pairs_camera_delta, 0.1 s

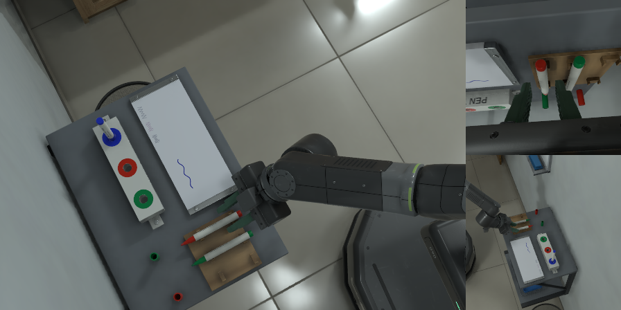R -7 118 1139, -60 49 63, 48 85 -20, 30. Base. Camera 1181, 0 -23 -97

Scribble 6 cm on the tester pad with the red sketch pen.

position x=-11 y=+9 z=+13 rotation rx=+0.0 ry=-0.1 rz=+0.0 | base forward=+0 left=+0 turn_left=+0.0
